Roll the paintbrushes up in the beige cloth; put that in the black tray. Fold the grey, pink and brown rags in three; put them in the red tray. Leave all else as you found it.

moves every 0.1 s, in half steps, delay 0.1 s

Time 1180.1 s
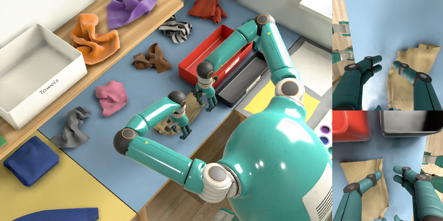C555 R529890536503600498577496436028t500477645i512522647m488522647e588809575 L500890500503600498424504564027t500523646i512478646m488478647e455813443

R491476500 L494476506
R491476500t500497500i500503500m500503500 L492476507t500503500i500497500m500497500
R491480500t500498500i500502500 L494480506t500502500e502484499
R493486499e496488497 L496486505e502486499
R498492501 L496492502
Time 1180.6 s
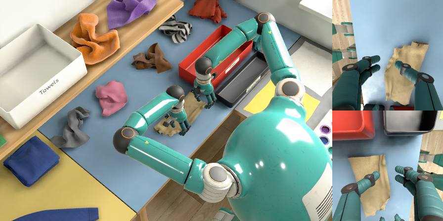C555 R527885536503600498577496436034t500474646i512525647m488525647e587807574 L498886501504600498424504564033t500526646i512475647m488475647e455809443

hold
hold
L501500502
hold
hold
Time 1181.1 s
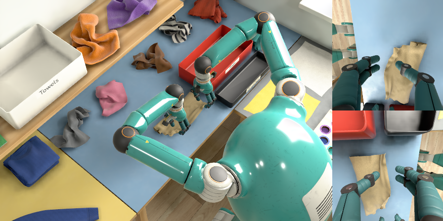C555 R527884536503600498577496436034t500474646i512525647m488525647e587806574 L498885501504600498424504564034t500526646i512475647m488475647e455809443

hold
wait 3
R510498506t500502500i500498500m500498500
R522498511501502502500t500504499i500497499m500497499
R536496517t500503500i500496500m500496500
R546494522503502501500t500505500i500495500m500495500
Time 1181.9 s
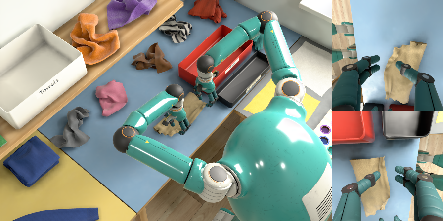C555 R532883538502600498576497435029t500477645i512523646m488523646e593806575 L498885501504600498424504564034t500526646i512475647m488475647e455809443

R550494525504502503500
R550494525t500505500i500495500m500495500
R550496525501500502500t500505500i500495500m500495500
R551500527t500505500i500495500m500495500
R549504528t500505500i500495500m500495500
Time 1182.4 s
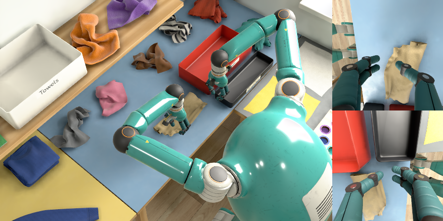C555 R545882545500600500576500435015t500484645i512516647m488516647e610805575 L498885501504600498424504564034t500526646i512475647m488475647e455809443

R547506527t500505500i500495500m500495500
R542514523t500505500i500495500m500495500
R533522518t500505500i500495500m500495500
R520526512t500505500i500495500m500495500
R510522506t500505500i500495500m500495500
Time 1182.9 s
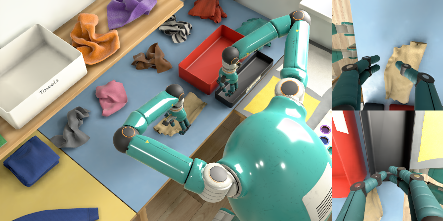C555 R555886550500600500576500435001t500491645i512509647m488509647e622806573 L498885501504600498424504564034t500526646i512475647m488475647e455809443

R504514503t500501499i500499499m500498499
Rt500504498i500496498m500496498
Rt500508496i500493497m500493497
Rt500510496i500492497m500492497
Rt500506498i500495499m500495499
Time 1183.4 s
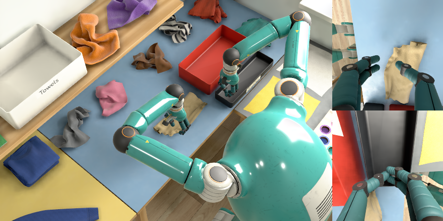C555 R556888551500600500576500435000t500496644i512504645m488504645e622806574 L498885501503600498424504564034t500526646i512475647m488475647e455809443

R498502501t500500501i500500501m500500501
R498504501m500499500
R500508500t500501500i500499500
R500510500t500502499i500498499
R500512500m500498499
R500512500
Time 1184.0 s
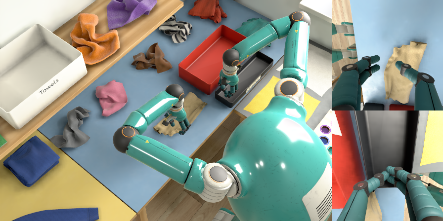C555 R555890551500600500576500435000t500495645i512504646m488504646e621807574 L498885501503600498424504564034t500526646i512475647m488475647e455809443

R500508500501502502500
R500506500
R500504500500500500500
Re496496500
hold
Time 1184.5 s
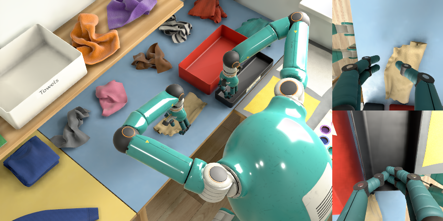C555 R555892551500600500575500434000t500495645i512504646m488504646e621807574 L498885501503600498424504564034t500526646i512475647m488475647e455809443

hold
hold
R499500498
R498500496
R494500494
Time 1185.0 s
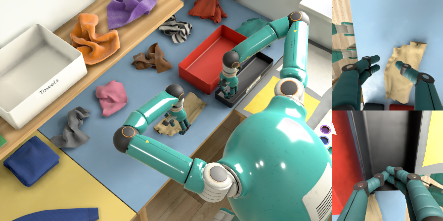C555 R555892551500600500575500434000t500495645i512504646m488504646e621807574 L498885501504600498424504564034t500526646i512475647m488475647e455809443

R493500492
R493500492
R493498492
R493498492
R493500492
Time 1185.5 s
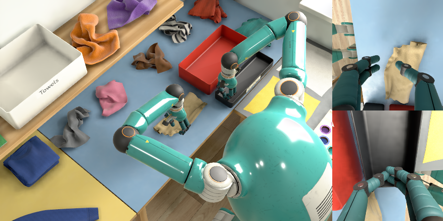C555 R553892549500600500575500434000t500495645i512504646m488504646e618808575 L498885501503600498424504564034t500526646i512475647m488475647e455809443

R493500492
R493500492
R492500490
R491500491
R492500493
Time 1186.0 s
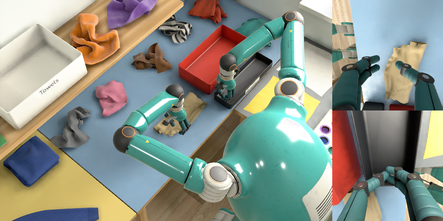C555 R551892546500600500575500434000t500495645i512504646m488504646e615808575 L498885501503600498424504564034t500526646i512475647m488475647e455809443

R493500492
R493500492
R492500490
R493500492
R493500492
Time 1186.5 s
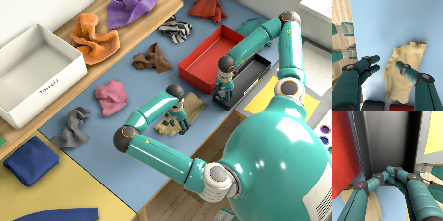C555 R550892544500600500575500434000t500495645i512504646m488504646e612808576 L498885501503600498424504564034t500526646i512475647m488475647e455809443

R493500492
R493500492
R494500494
R495500496500498500500
Re495492498
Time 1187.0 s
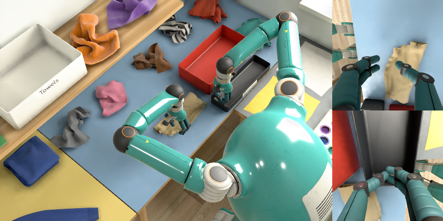C555 R548892542500600500576500435000t500495645i512504646m488504646e610809576 L498885501503600498424504564034t500526646i512475647m488475647e455809443

R499500498
hold
R500500500
hold
hold
hold
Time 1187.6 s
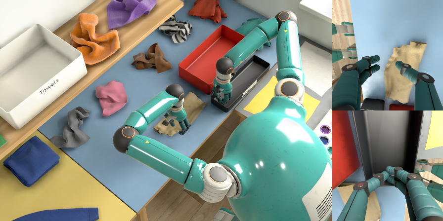C555 R548892542500600500576500435000t500495645i512504646m488504646e609808576 L498885501503600498424504564034t500526646i512475647m488475647e455809443

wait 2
R501490502 L500498500502500504500
R502480504t500501500i500499500m500500499 L499496503503502505500
R499468503500502500500t500495500i500505500m500505500 L496492505503502505500
R495460498 L495492507502502504500t500501500i500499500m500499500
R483462493t500488501i500512501m500511501 L492494511
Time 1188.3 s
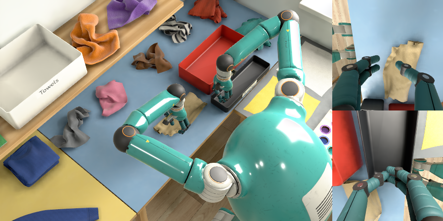C555 R548885543500600500575500434000t500492645i512507646m488507646e611805575 L497883502500600500424500565034t500526646i512475647m488475647e455808443

R472472490t500495501i500505501m500504501 L491496516t500504500i500496500m500497500
R464484488t500490500i500510500m500510500 L488498520t500503500i500497500m500497500
R457492487t500497500i500503500m500504500 L486500521t500503500i500497500m500496500
R454496486t500491500i500509500m500510500 L486500521501500502500t500503500i500496500m500496500
R454496486t500497500i500503500m500504500 L486500521t500504500m500496500
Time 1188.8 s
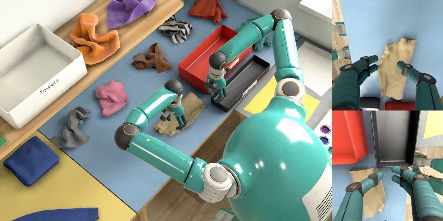C555 R538881539500600500575500434019t500481646i512518647m488518647e600805575 L494883508500600500424500565043t500530646i512471647m488470647e456809445

R454498486t500491500i500509500m500509500 L488500520t500505500i500495500m500496500
R452498487t500497500i500503500m500503500 L488500520
R452500492t500491500i500509500m500508500e453500494 L488500520t500504500i500495500m500496500
R453502498t500497500i500504500m500503500e457498492 L488502520t500503500m500496500
R454506507t500491500i500509500m500509500e465502494 L490504519t500504500i500496500m500495500
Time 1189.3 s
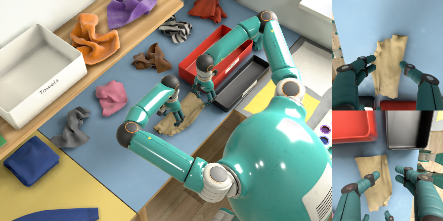C555 R525881537500600500575500434039t500471646i512527647m488527647e587805574 L491883513499600500424499565054t500536646i512464647m488465647e458809448

R454508512t500497500i500503500m500503500e468508495 L491506516t500504500i500497500
R453506514t500491500i500509500m500509500e467508493 L489502517t500504500i500496500m500496500
R453508514t500497500i500503500m500503500e469510494 L489504517t500504500i500496500m500496500
R456510515t500491500i500509500m500509500e468510492 L491506516
R459514513t500497500i500503500m500504500 L493512515t500502500i500498500
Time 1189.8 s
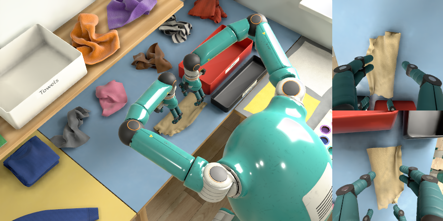C555 R512883541500600500575500434055t500463646i512535647m488535647e577807572 L488884518499600500424500565065t500542646i512460647m488460647e459811451

R467522511t500494500i500507500m500507500 L493518513
R477530508 L493526508t500501500i500499500m500499500
R487530505 L496526505
R494524501 L498522501
R498514501 L500512500
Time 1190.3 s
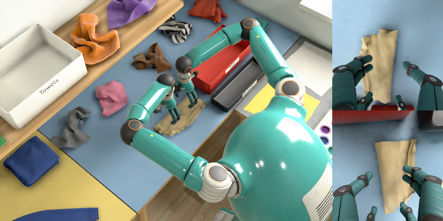C555 R507890543500600500575500434067t500458646i512542647m488542647e572812571 L487890520499600500424499565067t500543646i512459647m488459647e460814452

R498506501 L500504500
hold
hold
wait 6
R500502500 L500502500
R500504500 L500506500499500498500
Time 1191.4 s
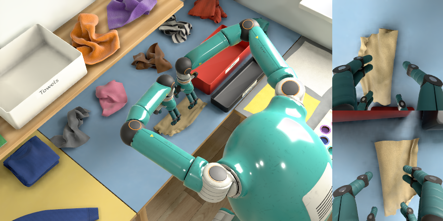C555 R506891543500600500575500434067t500458646i512542647m488542647e572812571 L487891520499600500424499565067t500543646i512459647m488459647e460815452

R500508500497500499500 L500510500
R500510500 L500510500499500498500
R500510500 L500510500
R500512500499500498500 L500512500499500498500
R500512500 L500512500
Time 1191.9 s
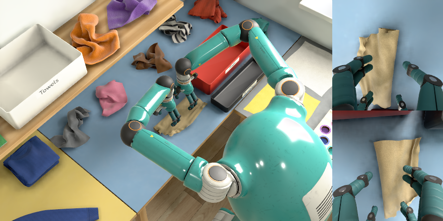C555 R506893543501600499575499434067t500458646i512542647m488542647e572814571 L487893520501600499424501565067t500543646i512459647m488459647e460817453

R498512501499500498500i500499500m500499500 L500512500499500498500t500499500
R498510501 L500512500
R500510500499498498500 L500512500499500498500
R500508500 L500510500
R500508500 L502508499499500498500
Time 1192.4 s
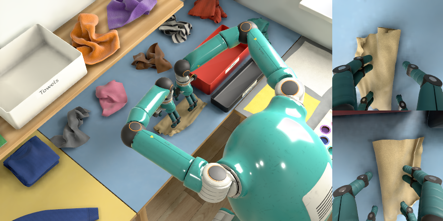C555 R506896543502600498576497435067t500458646i512541647m488541647e571816570 L487897520502600498424503565066t500542646i512459647m488459647e460819453

hold
R500502500 L500502500
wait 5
Rt500501500m500499500 Lt500499500i500501500m500501500
Rt500505499i500496499m500496499 Lt500495500i500504500m500504500
Rt500501500i500499500m500499500 Lt500499500i500501500m500501500
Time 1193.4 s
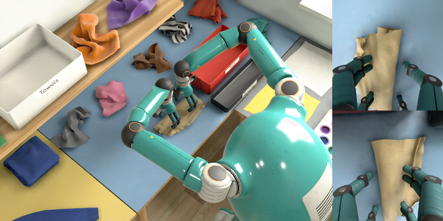C555 R506897543502600498576497435064t500459646i512540647m488540647e571816570 L487897520503600498424503565064t500541646i512459647m488459647e460819453

Rt500504500i500497500m500497500 Lt500496500i500503500m500503500
Rt500501500i500499500m500499500 Lt500499500i500501500m500501500
Rt500504500i500497500m500497500 Lt500496500i500503500m500503500
Rt500501500i500499500m500499500 Lt500499500i500501500m500501500
Rt500504500i500497500m500497500 Lt500496500i500503500m500503500
Rt500501500i500499500m500499500 Lt500498500i500503500m500503500
Rt500504500i500497500m500497500 Lt500496500
Rt500502500i500496500m500497500 Lt500499500i500501500m500501500
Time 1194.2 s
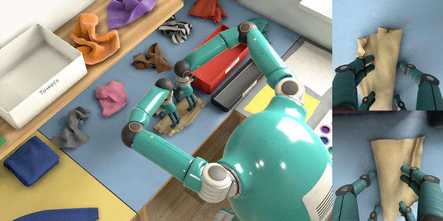C555 R506897543502600498576497435054t500464645i512536647m488536647e571816570 L487897520503600498424503565053t500535646i512464647m488464647e460819453

Rt500503500i500497500 Lt500498500i500502500m500502500
Rt500501500i500499500m500499500 Li500501500m500501500
Rt500502500i500499500m500499500 Lt500498500i500501500m500502500
Rt500505499i500496499m500496499 Lt500495499i500504499m500504499
Rt500501500i500499500m500499500 Lt500499500i500501500m500501500
Rt500504500i500497500m500497500 Lt500496499i500503499m500503499
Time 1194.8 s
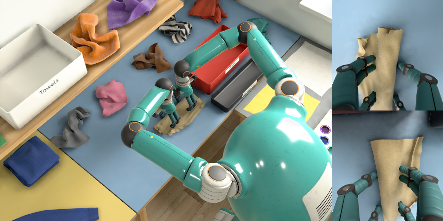C555 R506897543502600498576497435046t500469645i512532646m488532646e571816570 L487897520503600498424503565046t500531645i512467646m488467646e460819453

Rt500504500i500496500m500497500 Lt500501500i500503500m500503500
Rt500504499 Lt500497500i500502500
Rt500504499i500496499m500496499 Lt500500501i500500501m500500501
Rt500502500m500497500 Lt500498500i500501500m500501500
Ri500499500 Lt500501500i500502500
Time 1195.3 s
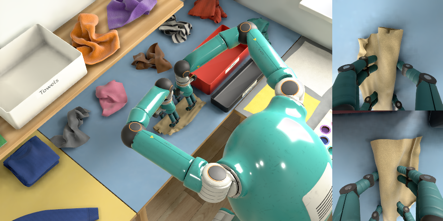C555 R506897543502600498576497435036t500474645i512527646m488527646e571816570 L487897520503600498424503565042t500529646i512469646m488470647e460819453

hold
Lm500501500
Ri500499500
hold
hold
hold
Rt500499500
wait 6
Li500501500m500501500
R500502500i500501500 Li500500501m500500501
Rt500499500i500500501 L500502500t500496500i500502500m500503500
R500502500499502498500t500503500i500497500m500497500 L500502500498500501500t500495499i500503499
R500502500t500504500i500496500m500496500 Lt500495499i500504499m500504499
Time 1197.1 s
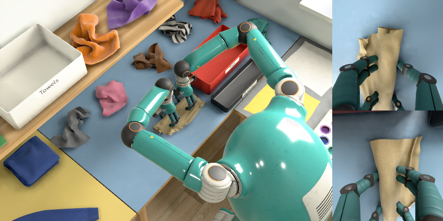C555 R506897543502600498576497435037t500473645i512527647m488527646e570816570 L487897520503600498424503565039t500528645i512472647m488472647e460819454

Ri500495500m500496500 L501500502t500496499i500504499m500504499
Rt500499500i500499500m500501500 Li500503500
Rt500503500i500497500m500498500 L500500500t500497500m500503500
Rt500504499i500497499m500497499 Li500502500
Lt500498500i500502500m500503500
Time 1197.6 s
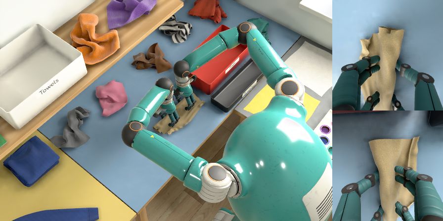C555 R506897543503600498575496434029t500477645i512523647m488523646e570816570 L487898520502600497424503565030t500523645i512476646m488476646e460819454

Rt500503499i500497499m500497500 Lt500498500i500502500
Lt500498500i500502500
Li500502500m500503500
Lt500497500
hold
Rt500503499 Lt500497499i500503499m500504499
Li500503500
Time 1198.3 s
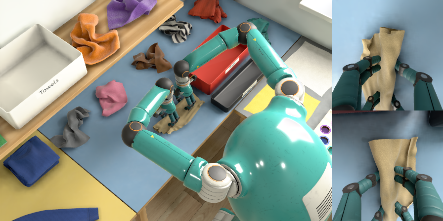C555 R506897543503600498575496434027t500478645i512522646m488522646e570816570 L487897520502600497424503565027t500522645i512477646m488477647e460819454

Lt500497499
hold
R500502500
Li500503499
R499502498
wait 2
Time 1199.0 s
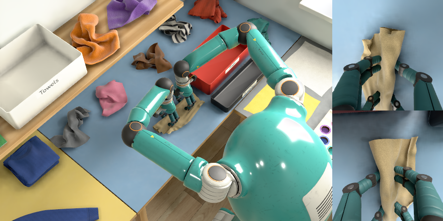C555 R506897543503600498575496434027t500478645i512522646m488522646e570816570 L487897520502600497424503565025t500521645i512479646m488478646e460819454

hold
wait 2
R500498500 L500500500
R500496500 L500498500
R500494500 L500494500
R500490500 L500490500
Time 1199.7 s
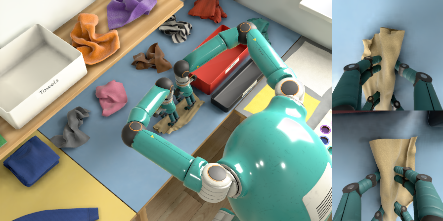C555 R506896543503600498575496434025t500479644i512521646m488521646e570816570 L487897520502600497424503565024t500521645i512480646m488479646e460819454

R500488500i500498500 L500490500m500503500
R500488500t500502500 L500490500t500498500
R501490502m500499499 L500490500t500498500i500501500
R501490502i500499500 L500488500t500498500i500502500m500501500
R500490500t500501500i500498500m500498500 L500490500t500498500m500502500
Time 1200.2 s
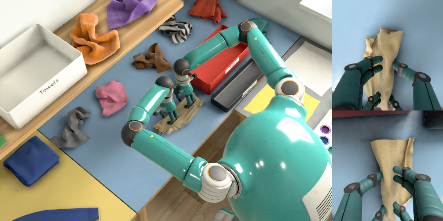C555 R506893543503600498575496434020t500482644i512519646m488519645e571814570 L487894520502600497424503565018t500518644i512482646m488482646e460817453

R499488498t500501500 L500490500i500502500
R500490500 L500490500t500498500i500502500m500502500
R500490500t500502500i500499500m500499500 L500490500t500499501i500501501m500502501
Rt500502502i500497501m500497501 L500494500t500498501i500503501m500503501
R500498500m500497501 Lt500497501i500503501m500504501
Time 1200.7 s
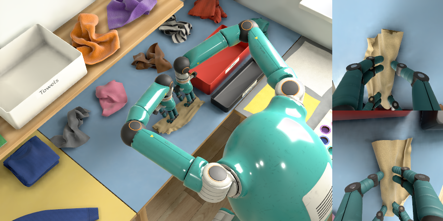C555 R506891543503600498575496434016t500484645i512517646m488518646e571813570 L487891520502600497424503565014t500515645i512484646m488485647e460816453

R500500500t500503501i500496501m500496501 Lt500496500i500504500m500505500
Rt500505500i500495500m500495500 Lt500495500i500505500m500506500
Rt500506500i500494500m500494500 Lt500495500i500505500m500506500
Rt500505500i500494500m500494500 Lt500495500i500505500m500506500
Rt500505500i500494500m500494500 Lt500495500i500505500m500506499
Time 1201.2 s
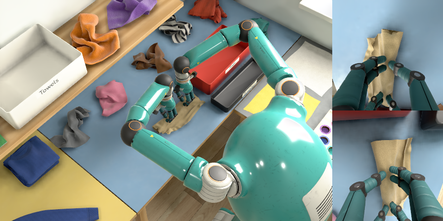C555 R506891543503600498575496434003t500490646i512510647m488511647e571813570 L487891520502600497424503565000t500509645i512490647m488492647e460816453

Rt500505500i500494500m500494500 Lt500495500i500505500m500506499
Rt500505500i500494500m500494500 Lt500495500i500505500m500506500
Rt500505500i500494500m500494500 Lt500495500i500505500
Rt500502499i500498499m500498499 Lt500498499m500502499
Rt500506497i500495497m500495497 Lt500494497i500504498m500505497
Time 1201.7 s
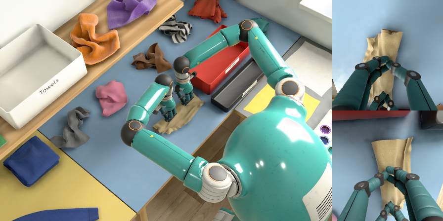C555 R506891543503600498575496434000t500495646i512504648m488504648e571813570 L487891520502600497424503565000t500505647i512496648m488496648e460816453

Rt500507497i500494497m500495497 Lt500493497i500505498m500507497
Rm500495498
Lm500506498
hold
Li500504498
hold
R501498502t500504498i500496499m500496499 L499498498t500495497i500503498m500504497
R504496503t500499499i500501499m500501499 L498496496t500501498i500498499m500499498
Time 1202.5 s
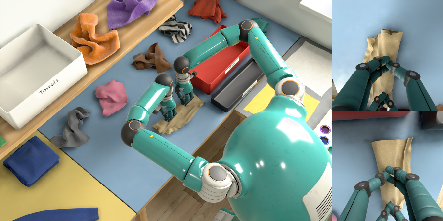C555 R506891543503600498575496434000t500496646i512503647m488504647e571813570 L487891520502600497424503565000t500504646i512496647m488497647e460816453

R506492506t500494500i500506500m500506500 L496492493t500505499i500495499m500495499
R508490511t500485500i500514500m500515500 L492490489t500515500i500486500m500485500
R509490513t500493500i500507500m500506500 L489488488t500508501i500493501m500492501
R512494514501500502500t500489500i500511500m500511500 L488492486t500512500i500488500m500488500
R512496514t500496500i500505500m500504500 L490494485t500505500i500495500m500495500
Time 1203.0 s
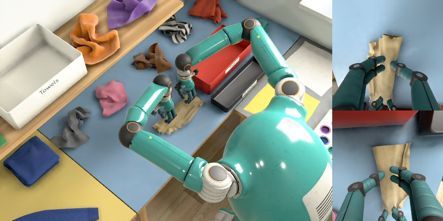C555 R509888546502600498575497434012t500484646i512514647m488514647e575812572 L485889517502600498424503565013t500516646i512486647m488486647e458815450

R512498514t500488500i500512500m500512500 L487498484t500512500i500488500m500488500
R512498514t500495500i500506500m500506500 L487500484t500505500i500494500m500494500
R513500516t500489500i500511500m500512500 L486500483t500510500i500489500m500489500
R513500516t500496500i500505500m500505500 L486498483t500505500i500494500m500494500
R512500514t500491500i500510500m500510500 L487498484t500509500i500491500m500490500
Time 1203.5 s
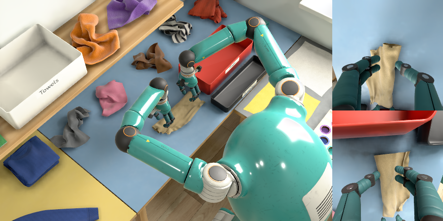C555 R512888550502600498575497434038t500472646i512527647m488527647e579812573 L481888512502600498424503565038t500528646i512473647m488473647e455814445

R512498514t500495500i500505500m500505500 L487500484m500494500
R513498516t500491500i500509500m500509500 L487500484t500508500i500492500m500492500
R511500512t500495500i500505500m500505500 L488500486i500494500
R508500510t500494500i500507500m500506500 L492500489t500506500i500494500m500494500
R504500507 L493500492
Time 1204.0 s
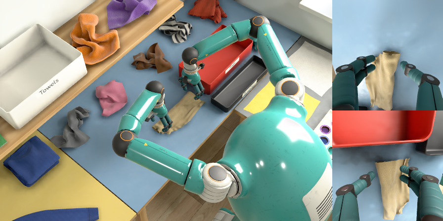C555 R515888553502600498575497434056t500463646i512536647m488536647e583811574 L478888508502600498424503565057t500538646i512463647m488463647e453814441

R502500504 Lt500502500
hold
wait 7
R500502500 L498502501
R499506503t500499500m500501500 L496506502t500501500i500499500
R499508503 L496508502
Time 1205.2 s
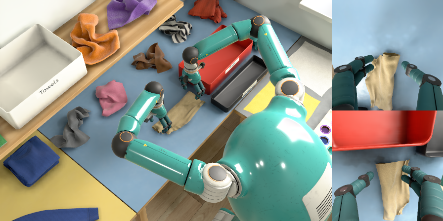C555 R515888553502600498575497434061t500460646i512539647m488538647e583812574 L477889508502600497424503565061t500540646i512461647m488461647e453814440

R499510503 L496510502503500501500
R499510503 L495510503
R499510503500498500500 L495510503
R499510503 L495510503
R499512503t500499500i500501500m500501500 L496510502m500499500
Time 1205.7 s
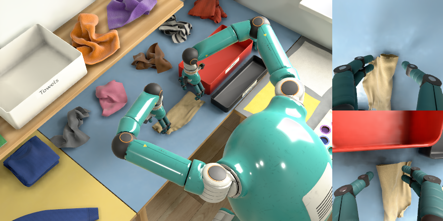C555 R515891554502600498576497435062t500460646i512539647m488539647e583813574 L476891509502600499424503565063t500541646i512461647m488461647e453816440

R499512503 L498510501
R498510501 L498512501
R500510500 L498512501
R500510500 L500512500
R500510500 L500512500
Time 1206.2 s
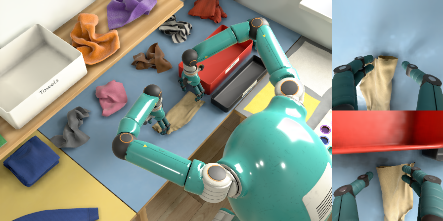C555 R515894555502600498576497435064t500459646i512540647m488540647e582815574 L476894509502600499424502565063t500541646i512461647m488460647e453817441

R500510500 L500510500
R500510500 L500508500
hold
hold
hold
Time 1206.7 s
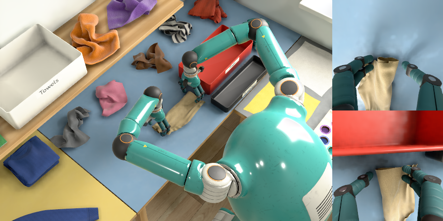C555 R515896555502600498576497435064t500459646i512540647m488540647e582815574 L476896509502600499424502565063t500541646i512461647m488460647e453818441

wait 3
R500502500 L500502500
L500504500
R500504500501502502500 L500506500
R500506500 L500506500
R500506500 L500506500
